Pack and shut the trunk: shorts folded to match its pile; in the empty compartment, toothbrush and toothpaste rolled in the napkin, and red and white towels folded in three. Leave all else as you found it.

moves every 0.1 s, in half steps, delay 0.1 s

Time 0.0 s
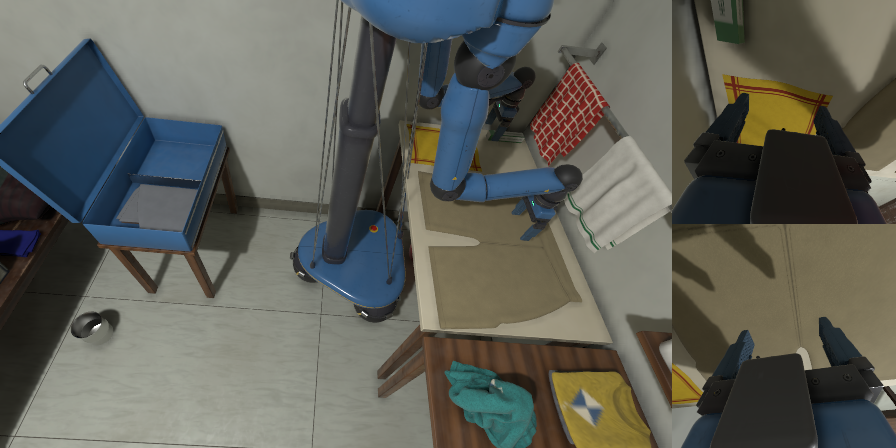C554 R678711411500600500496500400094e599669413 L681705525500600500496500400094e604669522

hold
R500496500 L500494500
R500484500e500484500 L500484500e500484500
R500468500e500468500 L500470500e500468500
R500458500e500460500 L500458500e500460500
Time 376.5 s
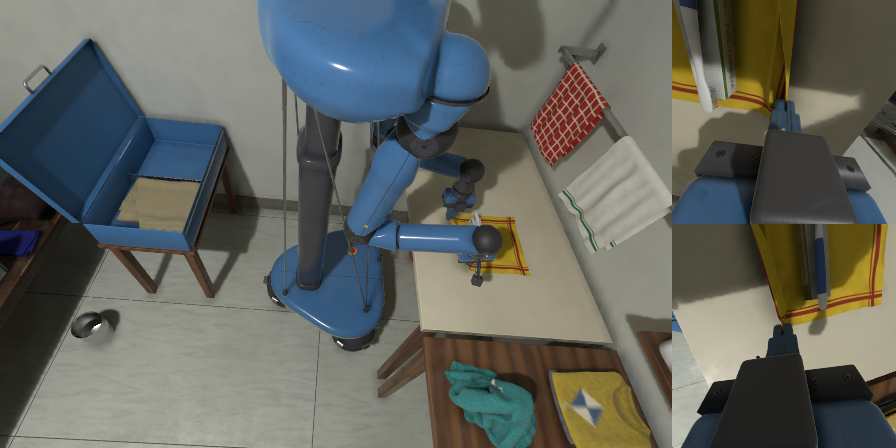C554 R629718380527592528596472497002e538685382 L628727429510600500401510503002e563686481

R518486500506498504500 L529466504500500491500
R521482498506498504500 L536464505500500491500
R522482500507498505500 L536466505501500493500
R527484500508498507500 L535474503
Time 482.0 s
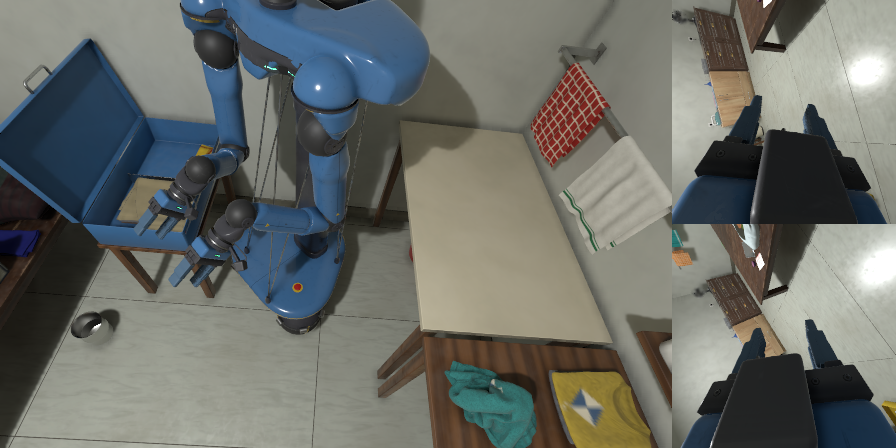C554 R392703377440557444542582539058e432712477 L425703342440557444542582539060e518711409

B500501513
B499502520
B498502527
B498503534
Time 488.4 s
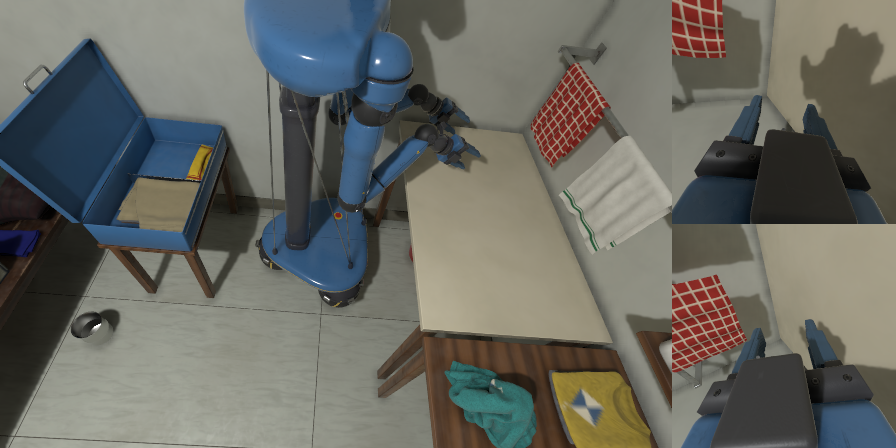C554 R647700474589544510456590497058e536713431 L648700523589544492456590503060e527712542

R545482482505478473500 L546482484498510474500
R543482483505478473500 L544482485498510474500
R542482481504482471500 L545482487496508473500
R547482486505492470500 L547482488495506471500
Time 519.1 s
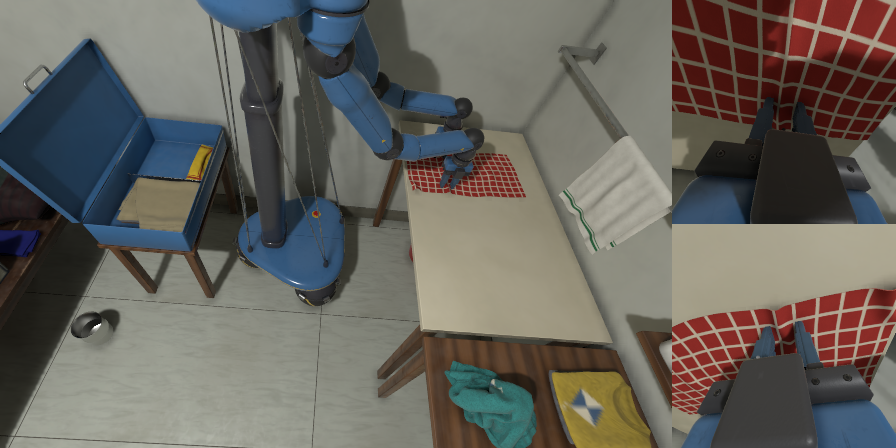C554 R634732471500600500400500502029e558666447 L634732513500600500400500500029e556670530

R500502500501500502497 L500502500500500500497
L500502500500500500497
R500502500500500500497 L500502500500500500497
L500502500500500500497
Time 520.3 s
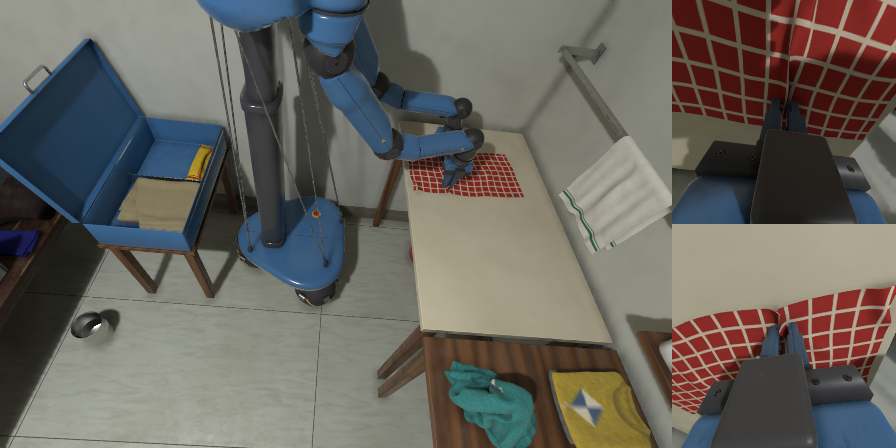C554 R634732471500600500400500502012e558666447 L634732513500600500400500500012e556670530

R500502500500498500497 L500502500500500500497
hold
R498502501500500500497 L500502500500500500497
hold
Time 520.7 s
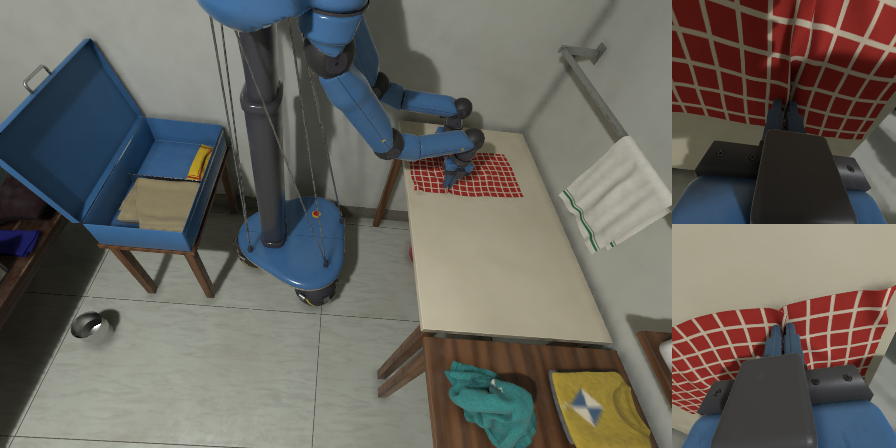C554 R634732471500600500400500502003e558666448 L634732512501600500400501500003e556670530

L500502500500500500497
hold
R499502498
L498502501500500500506
hold
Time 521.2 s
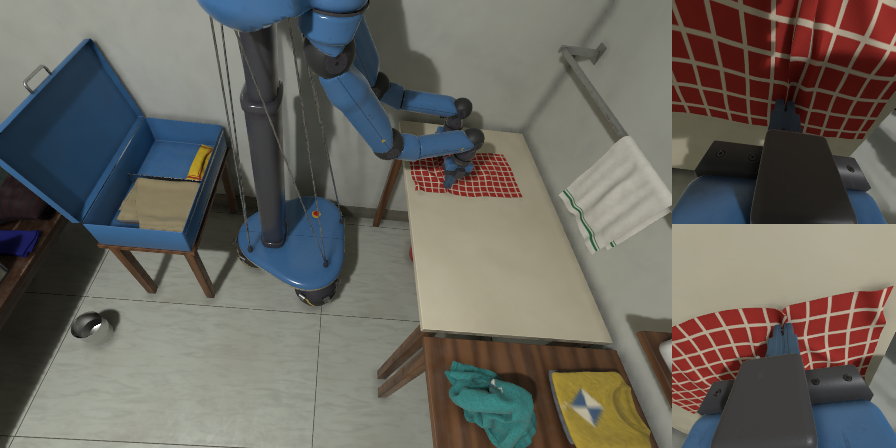C554 R634732471500600500400500501003e558666447 L634732513501600500400501500002e555670530

hold
hold
L501500502
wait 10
L500500500500500500490
R500500500 L500498500
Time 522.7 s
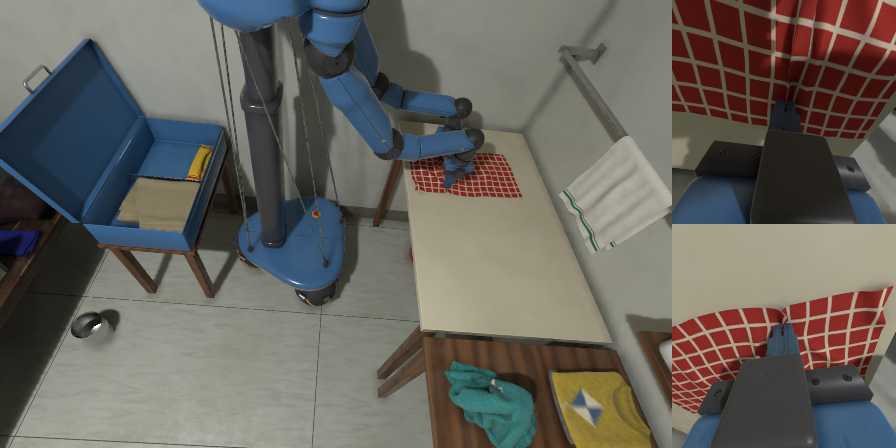C554 R634732471500600500400500501003e558666447 L634732513501600500400501500002e555670530

R500494500 L500492500
R497486499 L500486500
R495472498498502492500 L496474500499502494500
R492462497499502485500 L492462497499504485500
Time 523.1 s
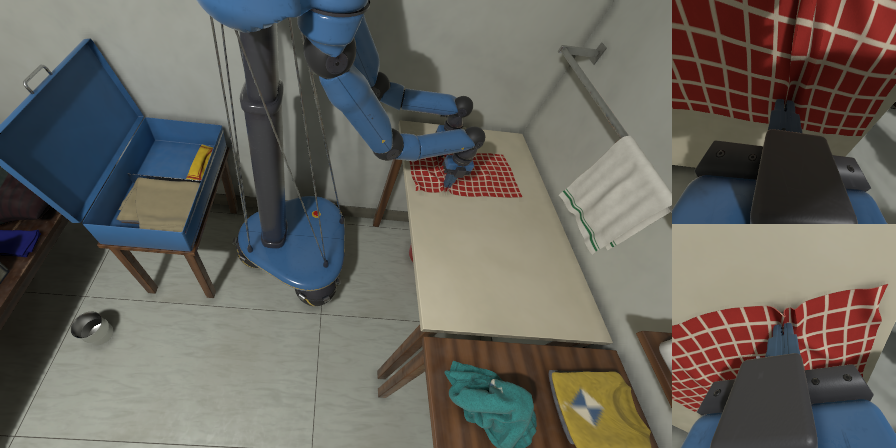C554 R634730471501600500400501502003e557666447 L634730513501600500400501501002e555670530

R487458497500502482500 L490458498500504482500
R486456498499502480500 L490456498500504482500
R480452492499502476500 L485452492499502476500
R475448486499500471500 L477446485500500469500
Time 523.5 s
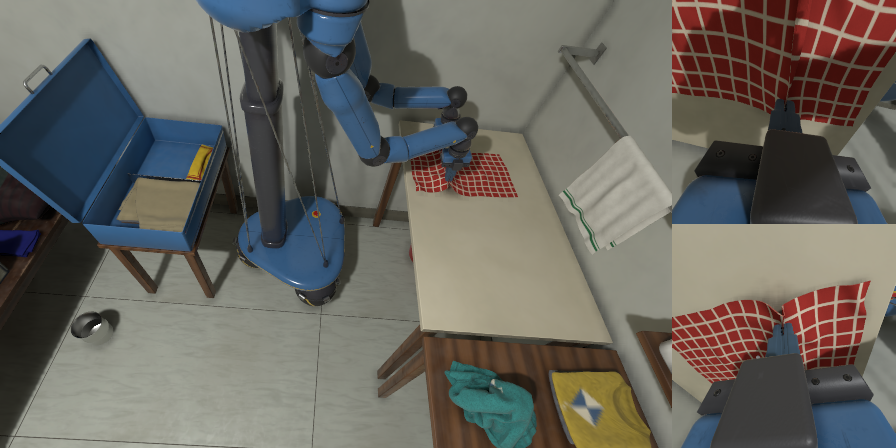C554 R630719470518598500402518504003e545674445 L631719512518598499402518503002e544676531

R469442482497500468500 L472440480499500467500
R468438480499500467500 L471440481499500467500
R469440482499500467500 L471440483499500467500
R469442482497500468500 L472440480500500469500
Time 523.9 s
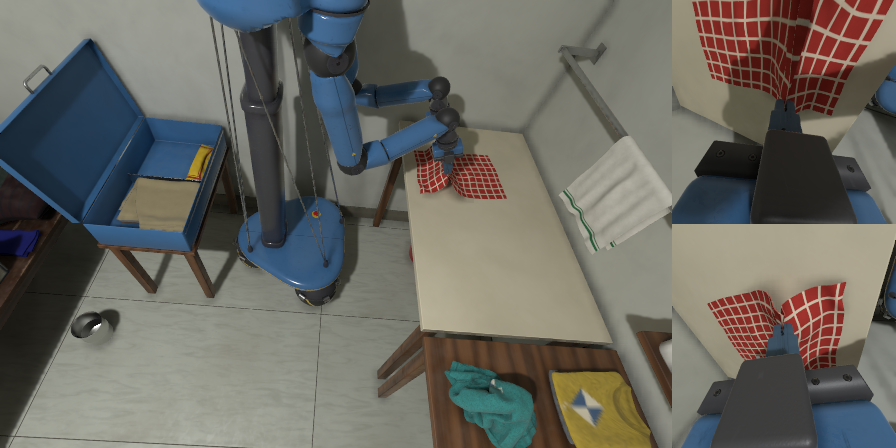C554 R623705466542591499409542503003e528680440 L625705508543590498410543503002e529680533

R470444479498500470500 L473444478499500471500
R470446475498500474500 L470448475498500474500
R469448473499500476500 L469450473498500474500
R469448473499500476500 L469448473499500476500
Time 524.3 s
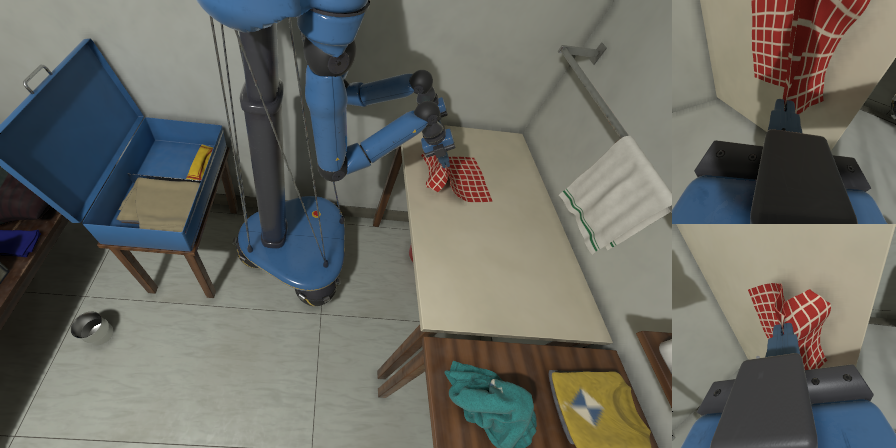C554 R616693461560580499420560503003e514682435 L618693502561579498421561503002e518682536

R468448471498500474500 L466448472499500476500
R467448474498500474500 L466448472499500476500
R467448474499502476500 L469448473499500476500
R470450475498502479500 L471450477499502476500
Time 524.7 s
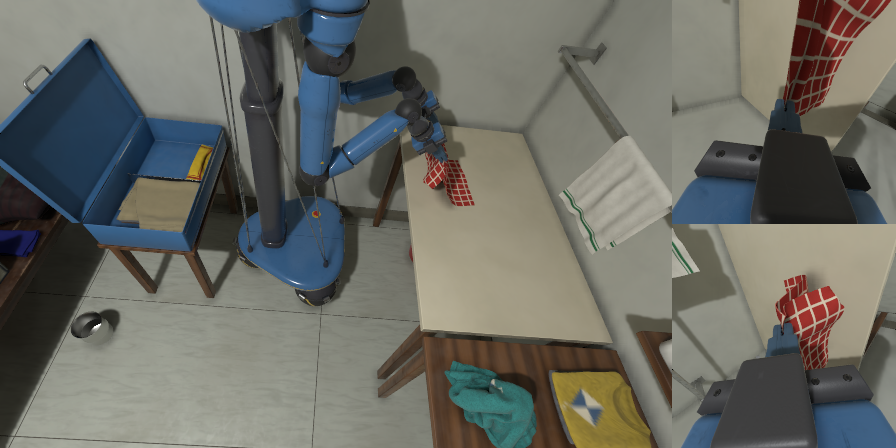C554 R610683455573568498432573502003e504683431 L611683497573568498432573502002e513683538

R483470484497500486500 L481470485499502485500
hold
R502500499
hold
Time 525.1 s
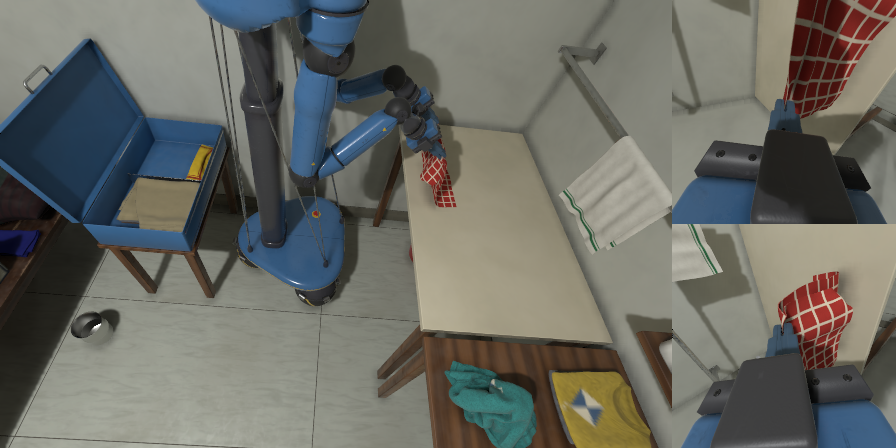C554 R606677452579562497438579502003e497682428 L608677494579561497439579502002e510683540

hold
hold
hold
hold
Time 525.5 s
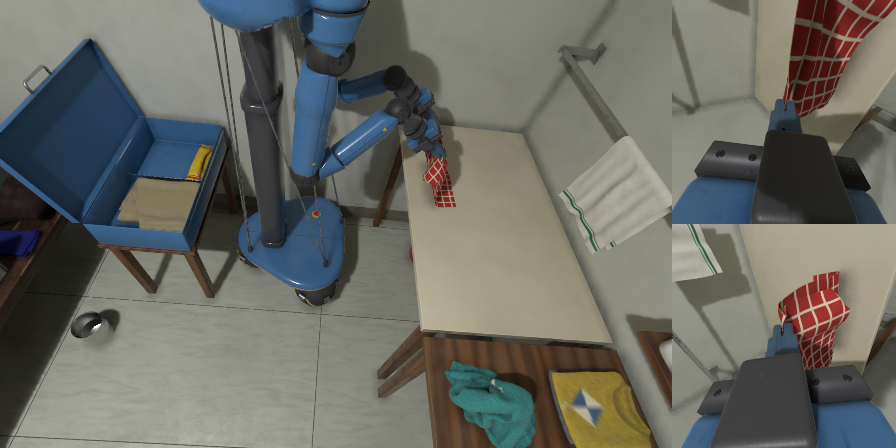C554 R607677452579562497438579502003e497682428 L608677494579562497438579502002e510683540

hold
hold
hold
L500498500
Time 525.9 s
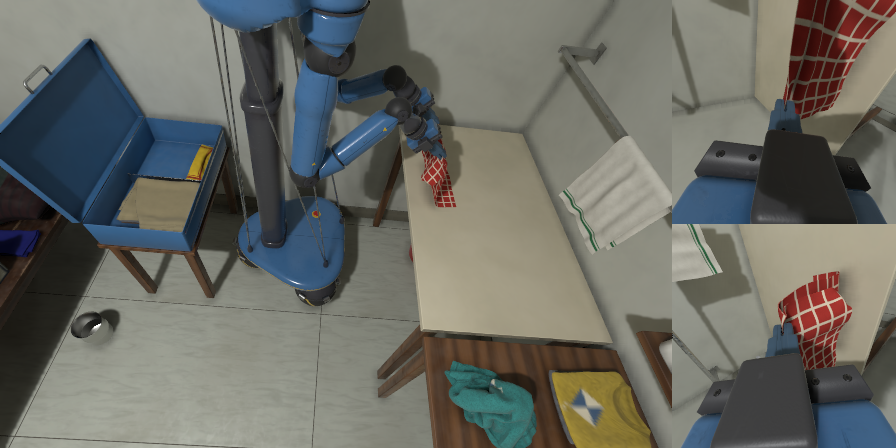C554 R607677452579562497438579502003e497682428 L608678494579562497438579502002e510683540

hold
B500500498
B501499491
B502497481
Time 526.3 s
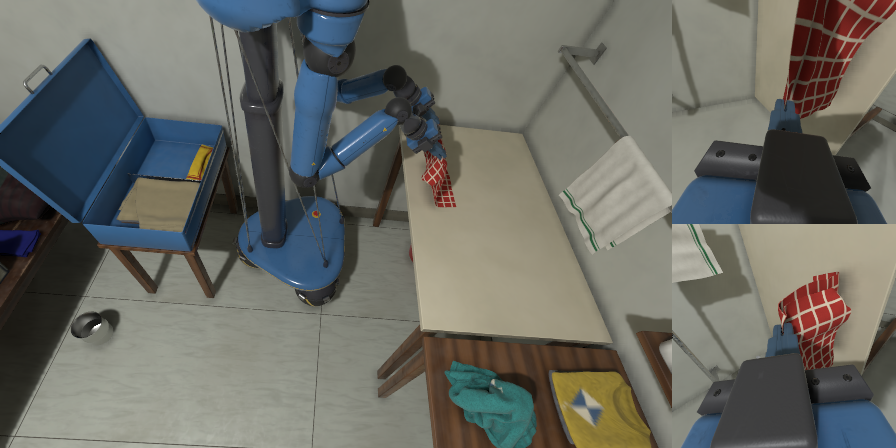C554 R606677451579562496438579502003e496682428 L608677493579562496439579503002e511683540

B504495471
B505493461
B506492452
B507491444
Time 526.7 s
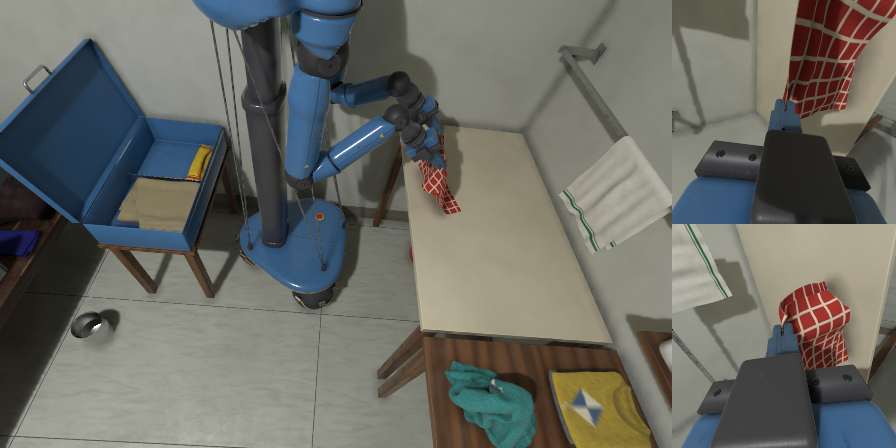C554 R604677437578562489439579508003e493682425 L610677479578562488439579509002e516683536

B508490437
B509489432
B509488427
B509487424
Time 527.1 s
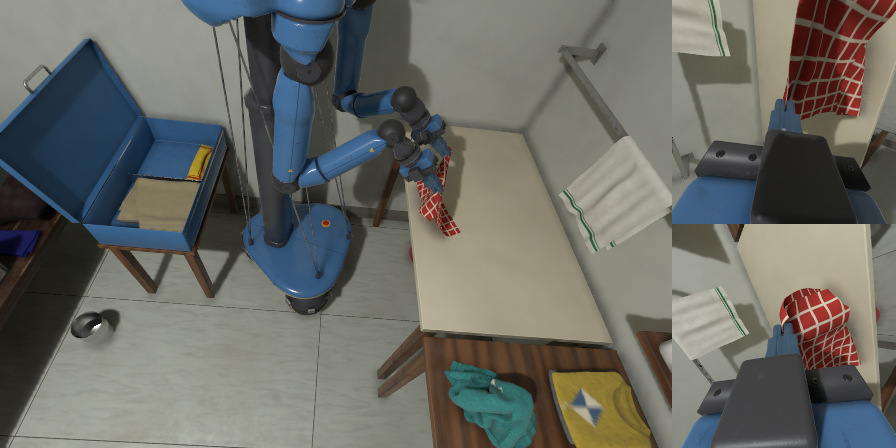C554 R593677407573562471442579522003e482682420 L609677446573562471443579523002e531683522

B509487422
B510487423
B510487425
B509488428
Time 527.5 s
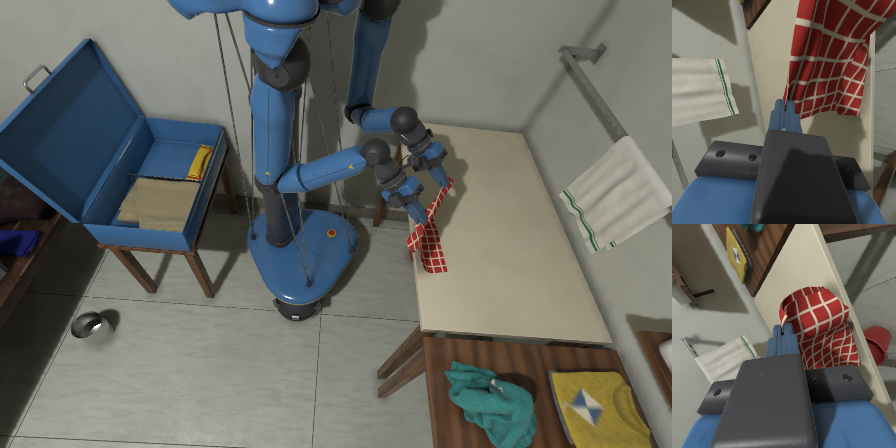C554 R575677378564562455449579535003e470682417 L599677412564562454450579536002e542683504

B508489431
B507490437
B507491445
B506493453
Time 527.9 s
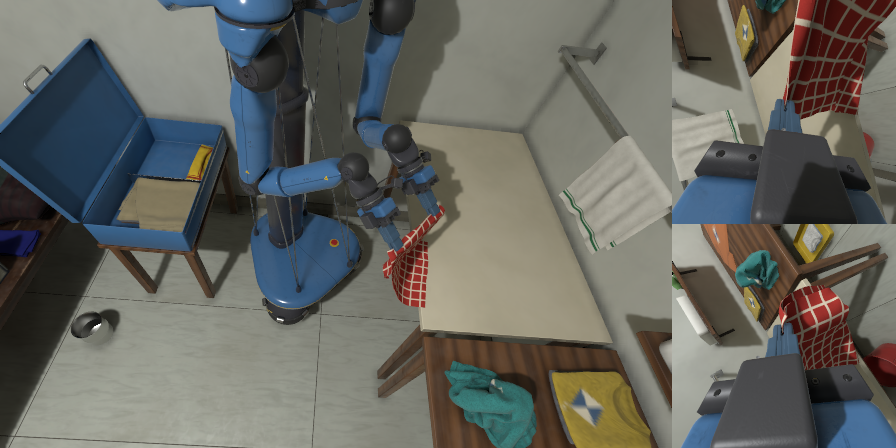C554 R555677358554562443457579545003e460682418 L586677387554562443458579545002e548683489

B505494462
B504495472
B502497482
B501499492
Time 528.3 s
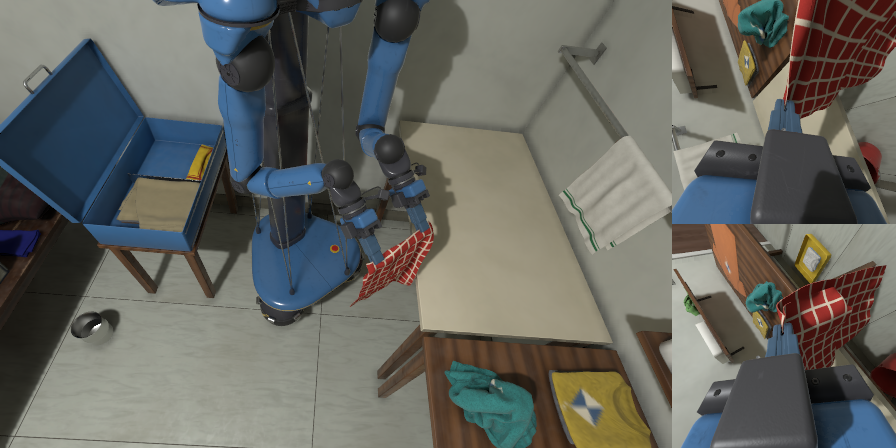C554 R545678350549562438461579548003e455682418 L578677376548562438462579549002e549683481

B500500496
B500500491
B500499483
B501498476
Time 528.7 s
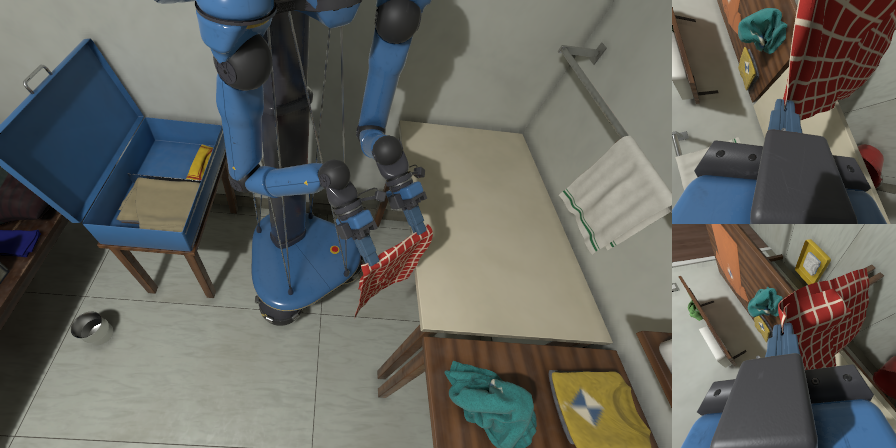C554 R542677349547562437463579549003e454682419 L576677374547562437463579549002e550683480

B502498469
B502498462
B501498456
B501497450
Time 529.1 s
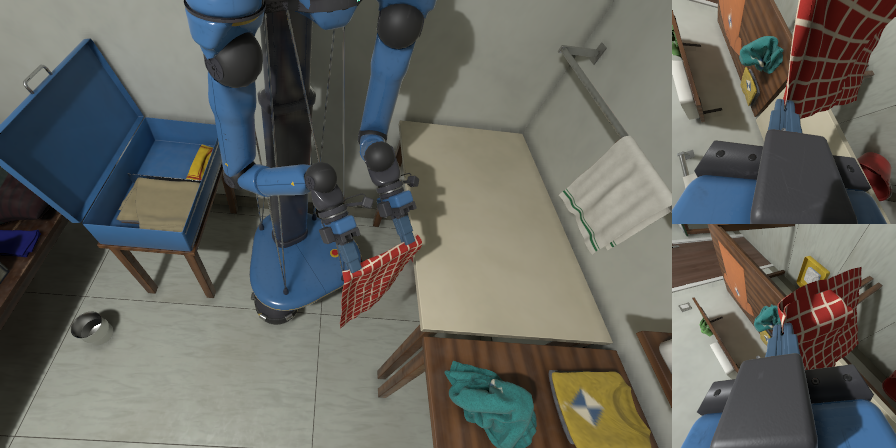C554 R530677344540562433468579553003e450682422 L566677365540562432469579553002e551683474

B502497444
B502497439
B502496434
B502495430
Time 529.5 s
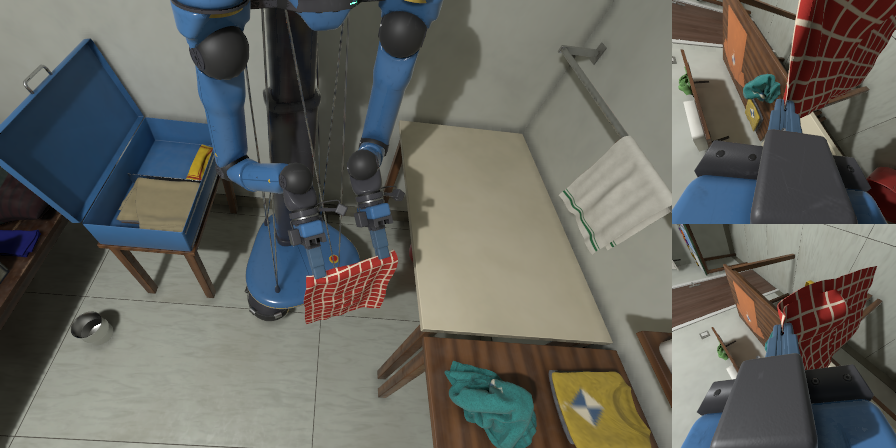C554 R504677337525562426479579558003e441682431 L543677351525562425480579558002e551683459

B502496427
B502496423
B502496421
B502495420
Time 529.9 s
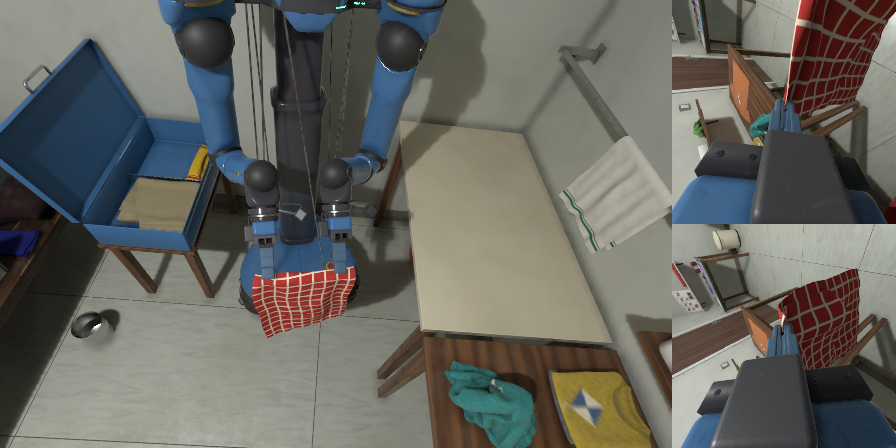C554 R477677337510562422492579561003e436682440 L518677342509562422493579561002e549683448

B503495419
B503495419
R500500500 B502496420
B502496420
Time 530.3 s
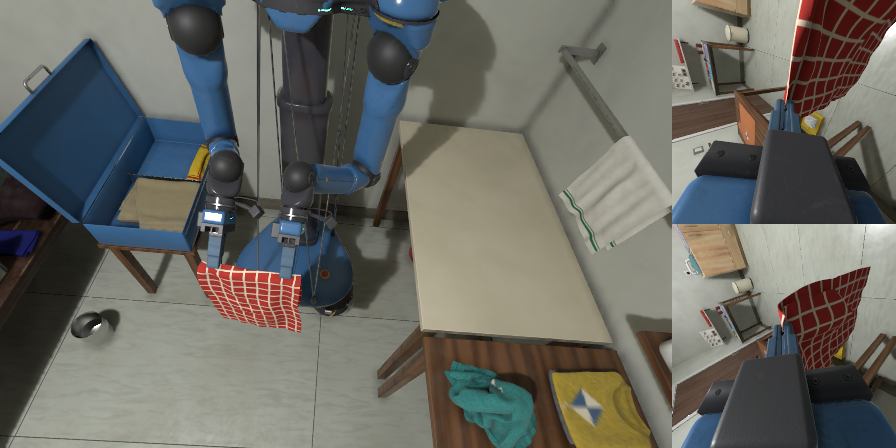C554 R441678344487562423510579561003e430682456 L482677337487562422510579561002e540683429

B502496422
B502495425
B502496428
B503496432
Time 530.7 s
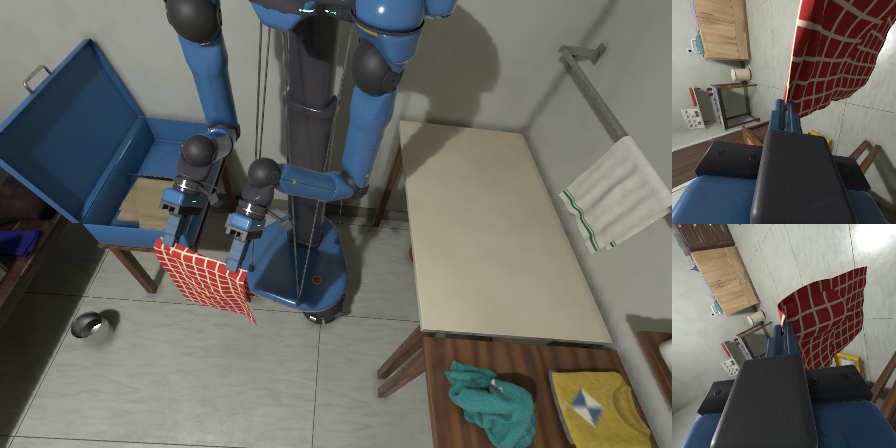C554 R414677359470562428524579557003e430682470 L452677342469562428524579557002e530683418

B503496435
B502497440
B501497446
B501497452
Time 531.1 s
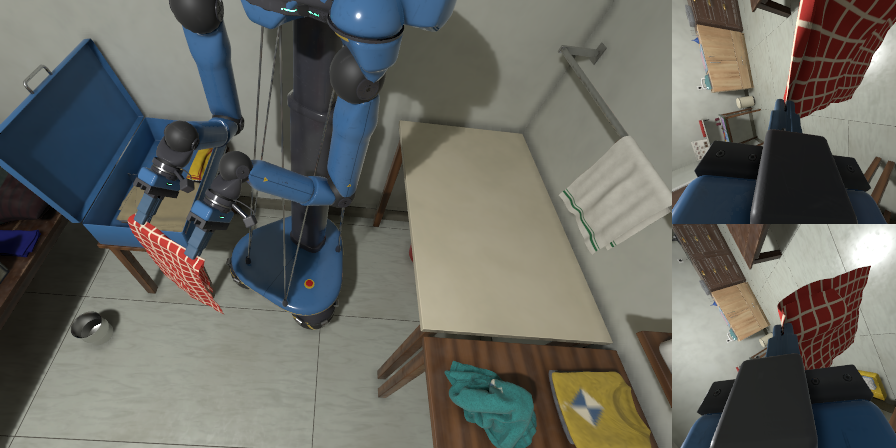C554 R397678372458562434533579552003e431682478 L432677349457562434533579552002e523683412

B501498457
B501498464
B501498471
B501499479
